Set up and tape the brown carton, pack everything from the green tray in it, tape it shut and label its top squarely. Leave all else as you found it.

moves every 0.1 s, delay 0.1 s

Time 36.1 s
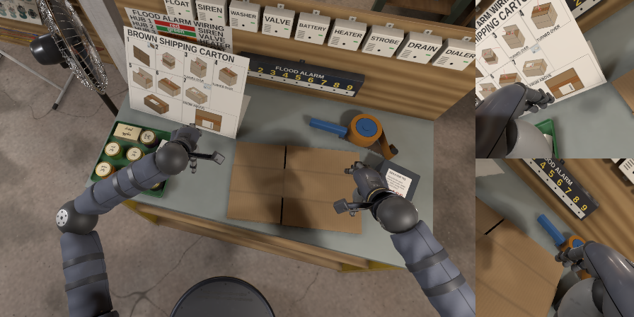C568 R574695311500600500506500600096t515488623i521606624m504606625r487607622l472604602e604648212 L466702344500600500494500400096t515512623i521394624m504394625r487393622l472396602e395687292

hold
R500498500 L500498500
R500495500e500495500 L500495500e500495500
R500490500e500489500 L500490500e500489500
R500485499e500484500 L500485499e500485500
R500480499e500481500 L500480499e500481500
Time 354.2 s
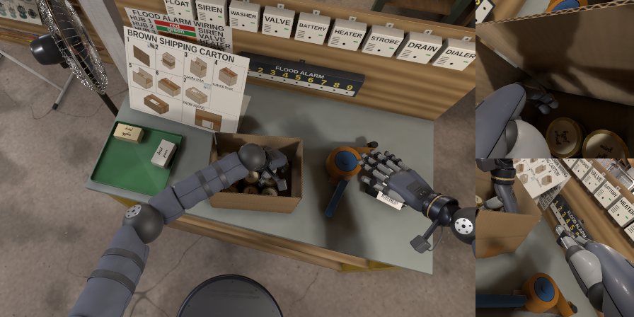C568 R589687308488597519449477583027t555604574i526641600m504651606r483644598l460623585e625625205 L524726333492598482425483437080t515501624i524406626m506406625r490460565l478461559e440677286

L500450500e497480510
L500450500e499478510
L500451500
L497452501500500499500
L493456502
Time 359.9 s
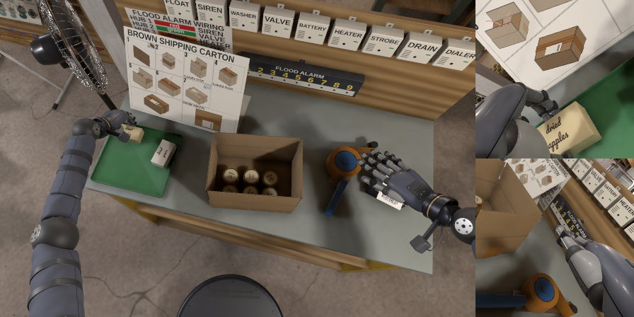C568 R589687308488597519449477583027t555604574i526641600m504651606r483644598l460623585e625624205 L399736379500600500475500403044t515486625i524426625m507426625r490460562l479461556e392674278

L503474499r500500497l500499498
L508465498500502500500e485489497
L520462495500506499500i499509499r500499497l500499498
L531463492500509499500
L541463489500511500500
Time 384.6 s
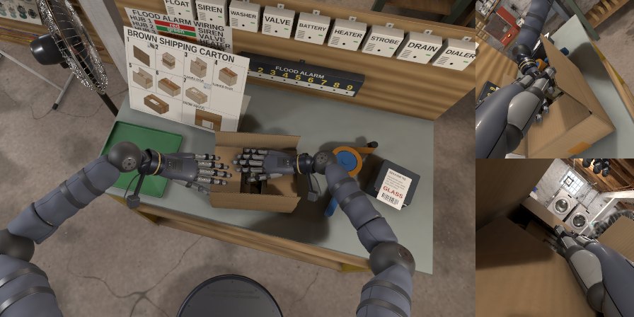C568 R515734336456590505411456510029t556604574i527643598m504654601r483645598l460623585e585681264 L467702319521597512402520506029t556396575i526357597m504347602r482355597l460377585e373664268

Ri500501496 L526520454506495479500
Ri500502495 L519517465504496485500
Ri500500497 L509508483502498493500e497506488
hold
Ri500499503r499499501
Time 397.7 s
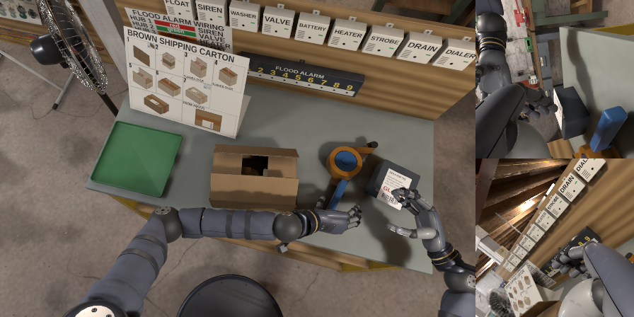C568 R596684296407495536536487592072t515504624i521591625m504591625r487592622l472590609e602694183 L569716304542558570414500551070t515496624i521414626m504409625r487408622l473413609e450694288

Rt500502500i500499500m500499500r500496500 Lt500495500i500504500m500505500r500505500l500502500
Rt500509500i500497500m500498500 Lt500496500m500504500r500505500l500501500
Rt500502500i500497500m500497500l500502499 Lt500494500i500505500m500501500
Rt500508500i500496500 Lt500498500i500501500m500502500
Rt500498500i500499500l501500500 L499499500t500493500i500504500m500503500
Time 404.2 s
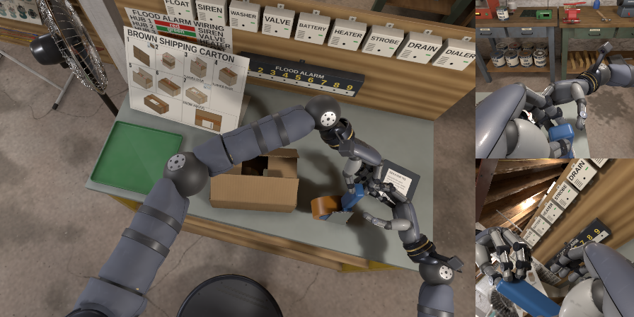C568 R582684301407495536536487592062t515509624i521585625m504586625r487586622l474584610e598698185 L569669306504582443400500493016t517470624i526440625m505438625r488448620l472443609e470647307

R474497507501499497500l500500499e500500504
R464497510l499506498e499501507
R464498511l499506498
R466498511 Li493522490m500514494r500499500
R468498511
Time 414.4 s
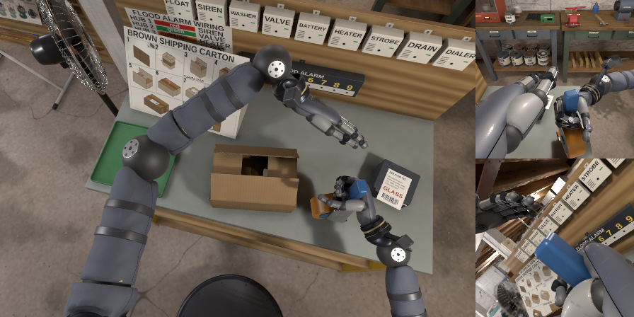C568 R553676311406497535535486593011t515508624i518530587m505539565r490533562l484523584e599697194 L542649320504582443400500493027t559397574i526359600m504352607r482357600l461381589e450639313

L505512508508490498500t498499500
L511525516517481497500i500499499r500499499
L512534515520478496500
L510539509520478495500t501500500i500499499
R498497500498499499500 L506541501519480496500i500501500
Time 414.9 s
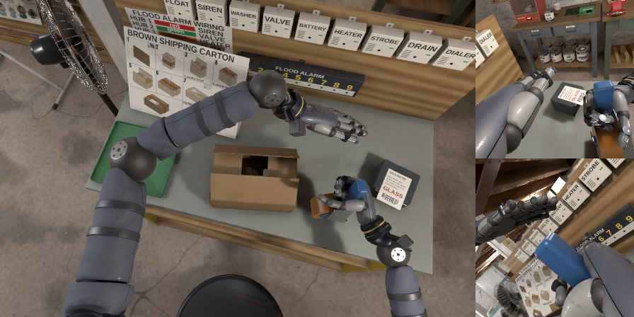C568 R553676311406497534535486593011t515508624i518530587m505539565r490533562l484523584e599697194 L547661327520592467406509468030t556396574i527356597m504347602r482355597l460377585e443642313

R495493501495498500500 L502542494517482496500
R492489501491497501500 L497541488515485496500
R490486501489496501500 L492541484513487497500t499500500e484522495
R488484502487495501500e534454516 L486539483512487497500
R487483502485495501500e533448519 L482538482511488497500
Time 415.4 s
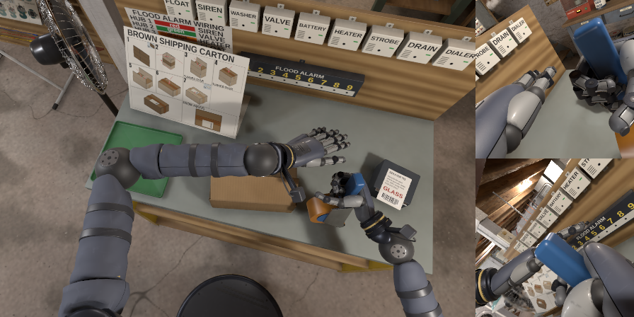C568 R549672311404499529529499596011t515508624i518530587m505539565r490533562l484523584e609687197 L546684323531595503420528446029t556396574i527357597m504347602r482355597l460377585e432652312

R487481501483495500500e528445521 L479536482511489498500
R486479501481494500500e521446523 L477534481511489498500
R483476502478494500500e515448526 L477530482509490498500
R480471503476494499500e508454530 L479525484508492499500
R479465507475497497500m501502498r500503497e501455536 L487515491505495500500
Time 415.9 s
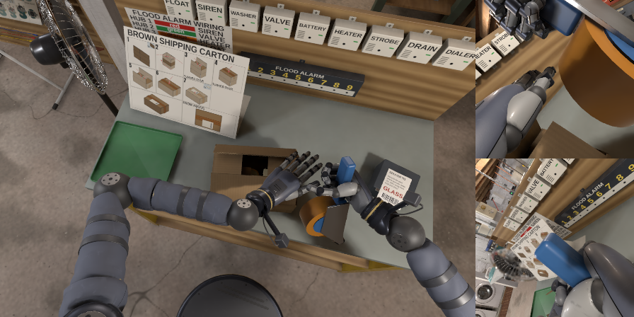C568 R540661312402505518518533593011t515508624i518530587m505539565r490533562l484523584e621661209 L535702314533591526434542437029t556396574i527357597m504347602r482355597l460377585e423671304

R478460512475501494500i500500499m501504498r501503497 L495506497502498500500
R483460518481507491500i500500498
R490464523490513487500m501503497 L500500500
R499469525501518485500i500501498m501503496
R506474525510520485500i500501498m500502495r500502495
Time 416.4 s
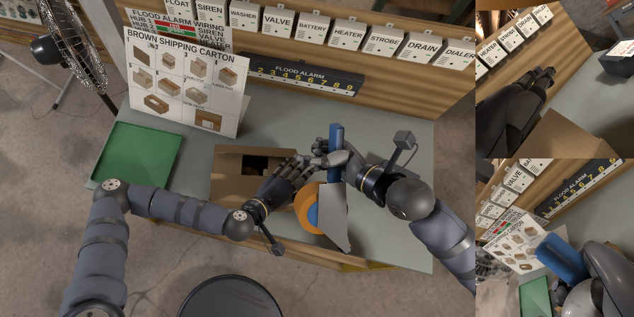C568 R532643322407525526536555576012t515508624i518530585m506540566r491534563l484523584e619638228 L532705313532590530436544437029t556396574i527357597m504347602r482355597l460377585e422675301

R511478523516519487500
R514480520519517488500
R515481516521516490500
R513480512523514492500
R511480508523511494500
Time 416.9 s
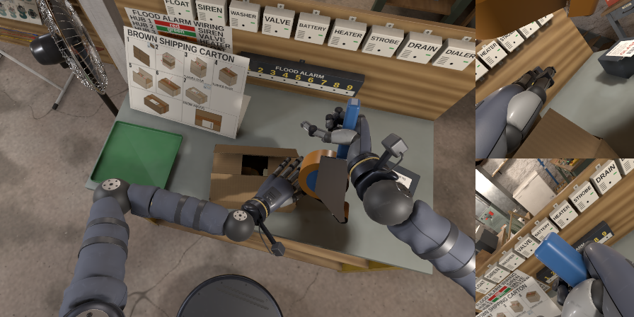C568 R540631334428527564569517571012t515508624i518531584m506539565r491533563l484523584e616633234 L532705313532590530436544437029t556396574i527357597m504347602r482355597l460377585e422675302

R509479505522509495500e496528505
R508479503522508496500e493538506
R507480501521507497500e490541506
R505487500514505498500
hold
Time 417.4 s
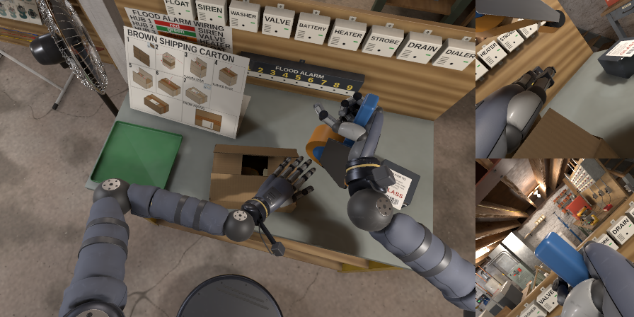C568 R545620337440502580579484560012t515508624i518531584m506539565r491533563l484523584e612649237 L532705313532590530436544437029t556396574i527357597m504347602r482355597l460377585e422675301

R500498499
hold
hold
hold
B500500503
B500500513
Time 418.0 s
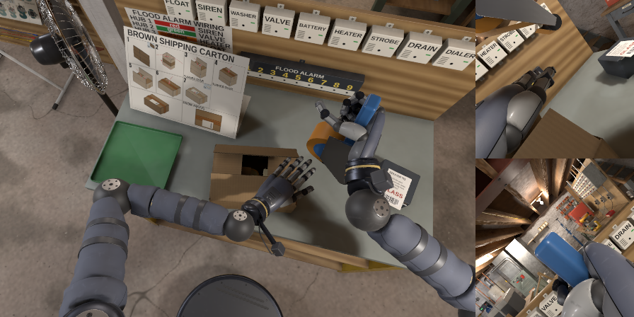C568 R545620337441500581579483558012t515508624i518531584m506539565r491533563l484523584e612652237 L532705313532590530436544437029t556396574i527357597m504347602r482355597l460377585e422675302

B500500528
R497499500 L498500500 B500500543
B500500555
R496499501499500500500 L497500500 B500500564
L498499500 B500500569
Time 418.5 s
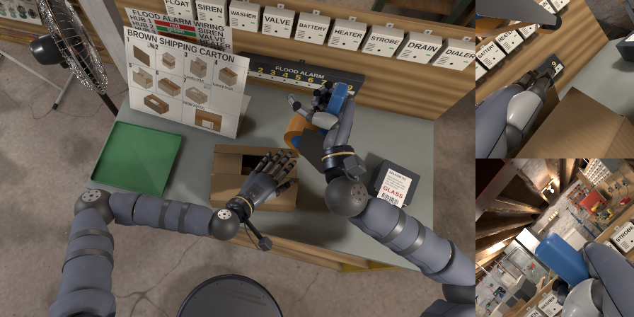C568 R528620344431500573572483568012t515508624i518531584m506539565r491533563l484523584e606652252 L518705318528590534444544430029t556396574i527357597m504347602r482355597l460377585e409675293

L499499499 B500500571
B500500568
B500500561
B500500551
B500500539
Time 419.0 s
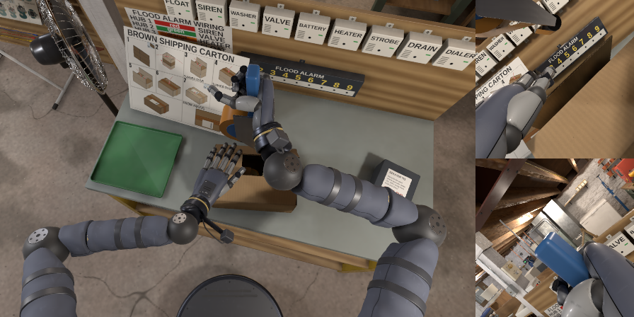C568 R488620350415500553552483584012t515508624i518531584m506539565r491533563l484523584e587652281 L485705322519590540464544418029t556396574i527357597m504347602r482355597l460377585e387675270

B500500524
R503499499 L502499500
R504499499 L503499500
hold
L501500499
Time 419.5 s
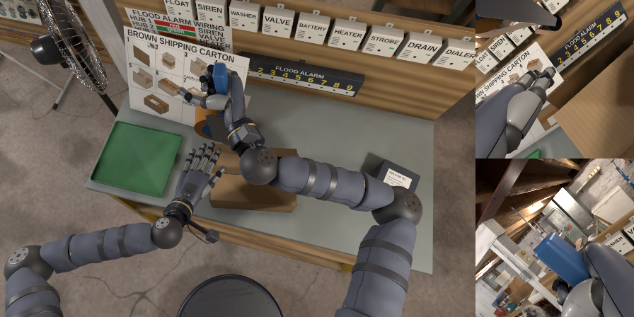C568 R476620349411500546546483587012t515508624i518531584m506539565r491533563l484523584e580652289 L475705321515590541471544415029t556396574i527357597m504347602r482355597l460377585e381675262

hold
hold
hold
hold
L504500500
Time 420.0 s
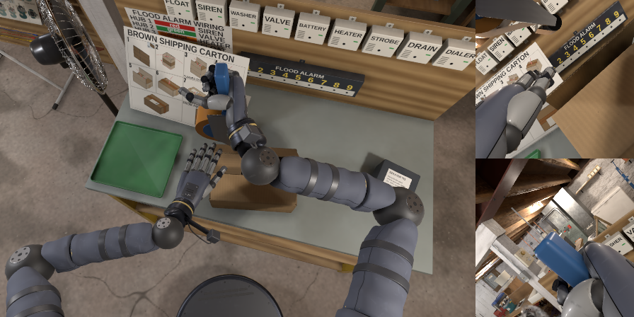C568 R476620349411500546546483587012t515508624i518531584m506539565r491533563l484523584e580652289 L476705321515590541470544415029t556396574i527357597m504347602r482355597l460377585e381675262

L523501500
Re498506500 L544502501
R501500500 L555502501e551511523
R502500500499499499500e498507499 L557502501e553508520
Re499504499 L556502501e554507516
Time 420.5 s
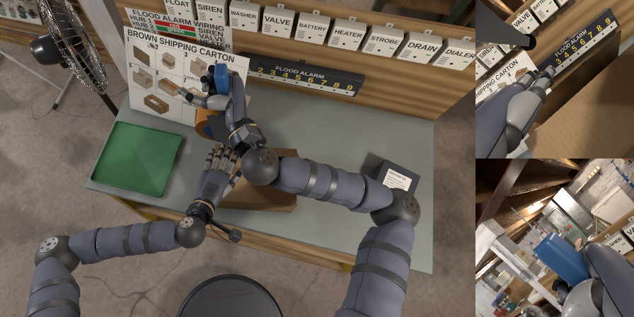C568 R476620349411500546546483587012t515508624i518531584m506539565r491533563l484523584e579654289 L491706322515590541471544415029t556396574i527357597m504347602r482355597l460377585e396679269

R499499499 L555502500e554506512
R499499499500500499500 L554501500e554504508
R496500499 L550501500e550502504
R479505498499500497500e483499509 L531503500e530501501
R460509497499500495500e467501516 L510503500
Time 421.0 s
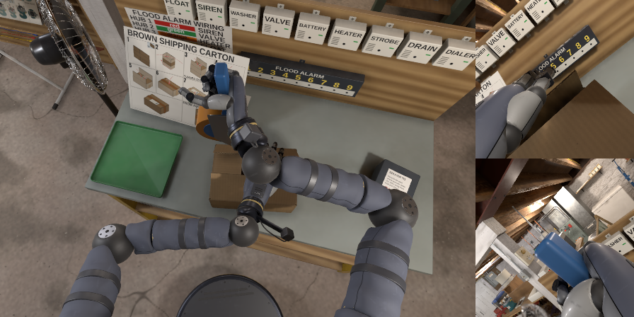C568 R476620349411501545545483588012t515508624i518531584m506539565r491533563l484523584e579656289 L521707323515590541470544415029t556396574i527357597m504347602r482355597l460377585e426682275

R455510497e464502515
R460511497500500497500e471504510
R469512496500500497500e475504507
R474512496499500497500e475504506 L502501498
R473514497499500496500e473505505 L503509498
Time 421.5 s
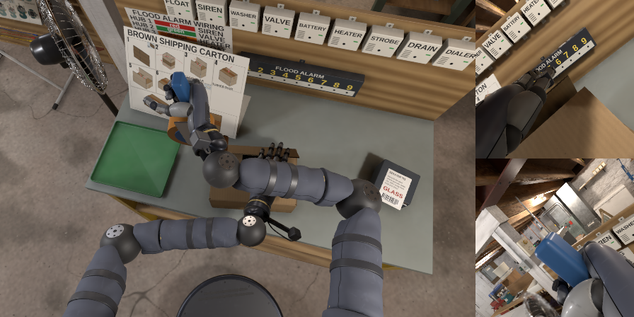C568 R455627348411506545543481588012t515508624i518531584m506539565r491533563l484523584e562658295 L523708323515590541471544415029t556396574i527357597m504347602r482355597l460377585e428682275

R468518497499500496500e473505504 L500516498
R466520497499500496500e473504503 L498519498
R467521497499500495500e473504502 L498519497
R472522496499500495500e476506500 L501516497
R477525496500500496500e479507499 L502514498
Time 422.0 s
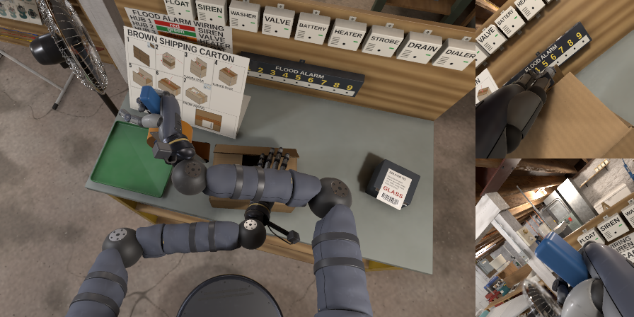C568 R439637347411512545542479588012t515508624i518531584m506539565r491533563l484523584e547661297 L524716322515590541470544415030t556396574i527356595m504347602r482355597l460377585e428685273

R478527497500500496500e480508498 L503514499t499500500i500501502
R478529499499500496500e480509497 L502518499t499500501
R480538501498500494500e483511495 L502523499497501501500
R484548501499500493500m499502498r499503497e486515493 L502526497496501501500t500501502i500502503
R488551499499500493500m499503497r498503497e490516492 L502528497t501501502l501502502
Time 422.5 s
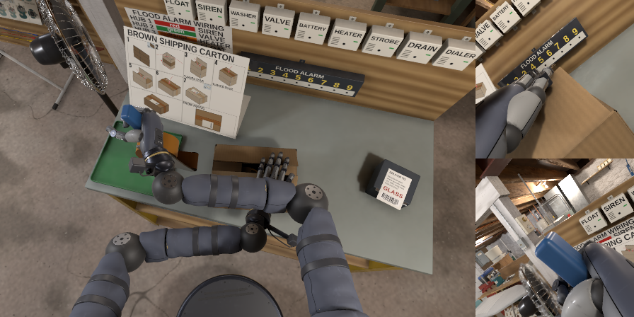C568 R426654346413519545540476589012t515508624i518531584m506539565r491533563l484523584e536667295 L525723321516590542471545415029t553395573i527355595m504347602r482355597l460376584e429688270

R493550499499500492500e492515492 L501527498497500501500
R497552499499500491500m500502496e495514492 L500519499t503502502i500502502l501502502
R499551498499500491500i500500499m501502495r499502495e496513493 L500511500i500502503
R500531498499500494500m501502494r500502495e497508496
R500510499499500497500e499501499 Lt504503502i500502502l500502502
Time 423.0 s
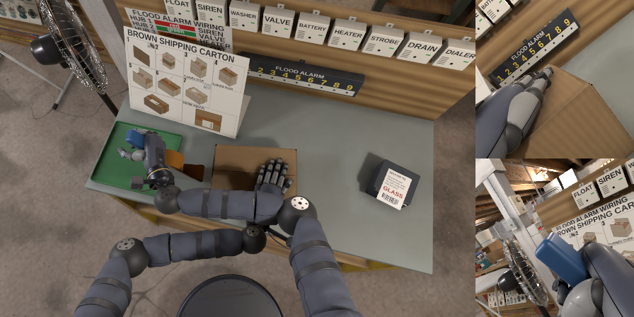C568 R422683345416530545537472589012t515508624i519531583m505539566r490534563l484523584e532676290 L525732320516590540471543415029t553395574i527356596m504346601r482354596l460377585e430691268

Re499498501 Lt505503502r500502502
Lt506504502m500502502l500502503
Li499503503
R501498501499500498500
R507498500 Lt504502502l500501501
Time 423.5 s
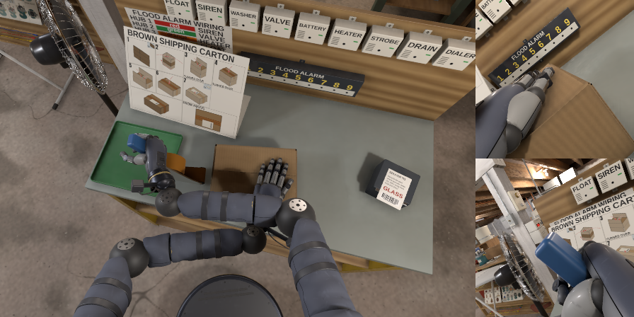C568 R422686345416532545536471589012t515508624i519531583m506539565r490533562l484523584e532677289 L525732320516590540471543415029t554396574i527356596m504346601r482355597l460378586e430691268

R518498499 Lt504502502r500501502
R525499498e524500502 L500506499m500502502
R527499498e525498502 Lt505503502
R521494499e520497502 Lt505504502
R513488500500500499500m499502499r500503497e512494503 Lt505504502m501502503r501503503
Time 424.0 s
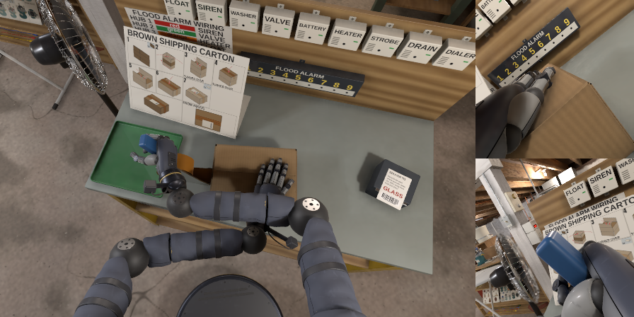C568 R430685344416532544536472589012t515508624i519531583m506539565r491533563l484523584e540677290 L525732320516590540471543415029t555396574i527357597m504346601r482354597l460378586e430691268

R508484501500500499500m499504498e507491505
R506482501500500499500m498504498r499502496e505489506 Lt504502501r500502502l500501500
R506481500r499502494e505489506 Lt507503501r500502501l500500499
R506481500499500498500m499502495r499501493e505489505
R506481501499500498500m500501493r499501492e505488505 Lt503502501
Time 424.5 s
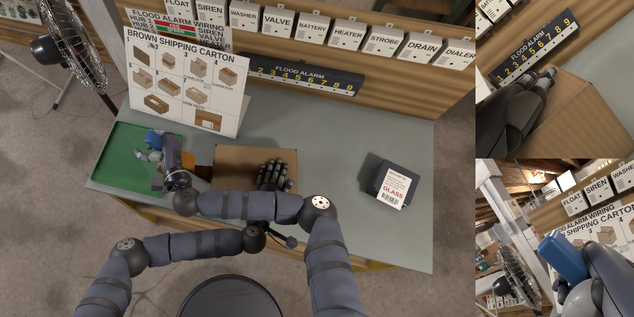C568 R434677343415528545538473588012t515508624i519531583m505540567r491533565l484524584e544675291 L525732320516590540471543415030t557397575i527357597m505346602r483355597l460378585e430691268

R505481501500500498500e505488506 Lt500501501m500502502r500503503l500500501
R506481501500499499500e505489506 Lt499501501
R507481500500499500500m501502498r500503497e506489505 Lt501501502r500502503l500500501
R507482500500500500500m501503498r500503498e506490504 Lt502502502m500503503
R507486500m501504498r500504499e505492503 Lt501501502i499502502
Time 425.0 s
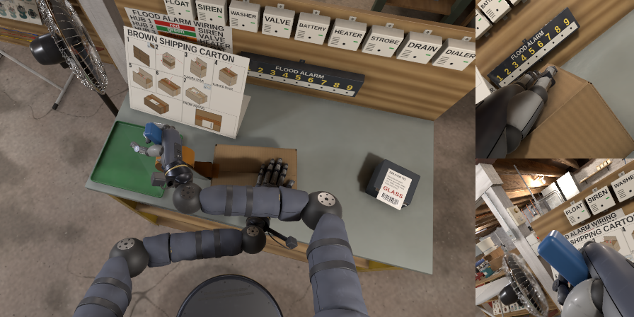C568 R436667343414524545539474588012t515508624i519531583m505538565r491532563l484523584e546672292 L525732320516590540471543415031t558397574i527357597m504346601r482355597l460377585e430691268

R507490501499500499500e506496501 Lt500501501m500503503
R509495501500499500500m501503496r499503497 Lt499501501
R509502500500499500500m500502495r499502496 Lt498500501i500502503
R507506500e505513493 Lt496500502m501503504
R505508499499500500500e503515492 Lt495499502
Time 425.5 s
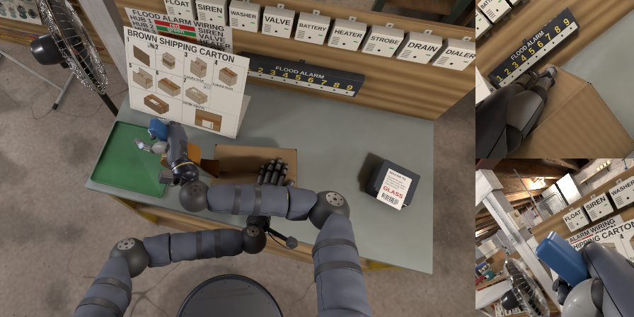C568 R440664344414523545539475588012t515508624i519531583m506540566r491534563l484523584e550671292 L526732320516590540471543415030t557397574i526357597m504346601r482355597l460377585e430691268

R507508499e506508495 L499505500i500502502
R511506500m500501497r500503496e511503497 Lt499500501l500500499
R516504500500500501500i500500499m500502496e515502496 Lt498500501r501502503l500499499
R520501500500500503500i500500498m500502495r500502495e518503494 Ll500500499
R521500499500500504500i500501498m500502494r500502494e519506491 Lt498500500
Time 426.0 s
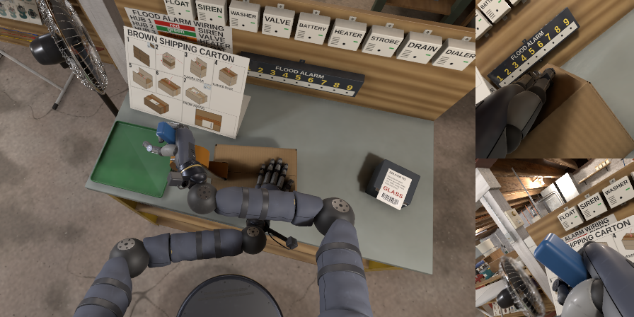C568 R445666343414524545539475589012t515508624i519531583m505540566r491534563l484523584e555676289 L525732320516590540470543415030t554396575i526356597m504346601r482355597l460377585e430691268

R517500500500500504500m500501493 Lt498499500r501502502l500501501
Ri500501499m501501493r500501493 Lt498499500r501502503
R502501501 Lt498499500i501502503
Lt497499500r501502502
Lr501504505
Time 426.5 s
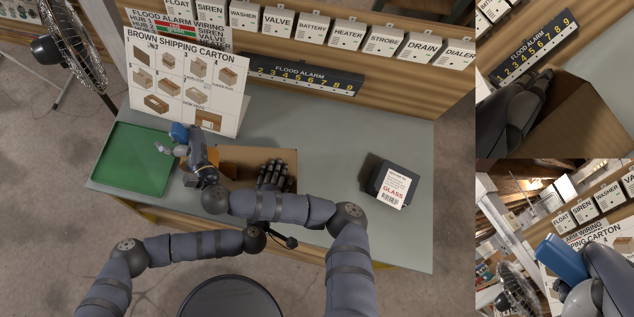C568 R452666342413522545540476589012t515508624i519532580m506539565r491533562l484523584e561676287 L525732320516590540471543415029t552396575i526356596m504346601r482354597l460377585e430691268

R509497501501500507500e505516489 L496502495497501501500i500504504m501504504r501504504
R524488501501500514500e513531475 L490498485497504501500t500500499i500505505r501503502
R535483500501500518500e516538465 L485495477498506502500t504501499i500504504
R538481500502500520500e513540460 L483493474499506502500t505501499i500501501
R538483499503500520500e508539458 L484494474499505502500t504501500i500500499m500501500r499499498
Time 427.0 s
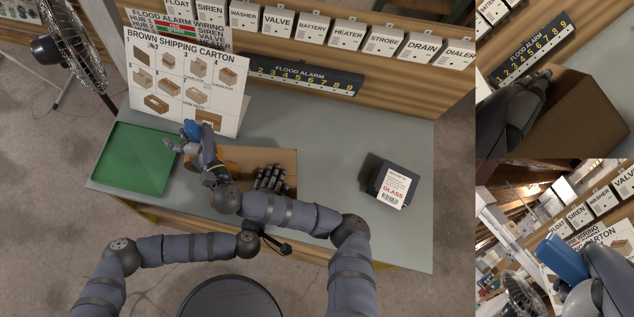C568 R460660342411510545543481589012t515508624i519532580m506539565r491533562l484523584e565685279 L522731315517591539466542416026t551395574i527359600m505349604r484358601l460377585e424691268

R538487499503500520500e504537456 L485497475498505501500i500498497m499498498r499497496
R538491498502500519500e499534456 L486500475498506501500t501500500i500497497m499497497r499496495
R538493497502500518500e493532456 L486501474498506501500
R539496497502501518500e487532453 L489502480499505501500m500499499r499496495
R540500498502501519500e480530451 L495504489
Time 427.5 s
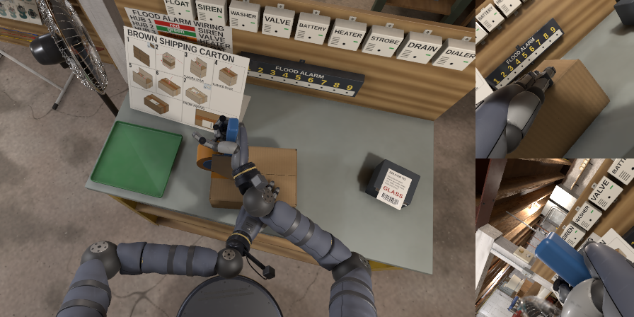C568 R481652341413480544546493588012t515508624i519532580m506539565r491533562l484523584e568702258 L514729300519592535456540419029t556396574i527356597m504347603r483359602l460377585e412691266

R541503498502501519500e475527452 L499505495
R541505498502500519500 L501506497
R532506499502500515500 L500507498r500498496
R515505500501501508500i500500499m499503499r499504499 L500509499499500500500r501498497
R504504501m499504499r499504500 L500509499
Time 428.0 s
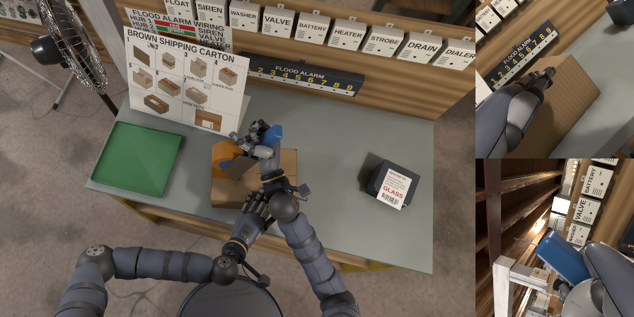C568 R502651339423454544547505588012t515508624i519532580m506539565r491533562l485523584e561713238 L512731297519592535455540420030t556396574i527356597m504346601r481356598l460377585e411692264

R502504502m499505499 Lr502503503
R508505502500500502500r499504498 Lr502501499
R518506500500500503500m499503496r499503496e497504487 Li500502502m500503504r502504503
R525506499500500503500m500501494r499502494e501503485 Lr502503501
R528505499500500503500e510500487 Lm501504505r501501499
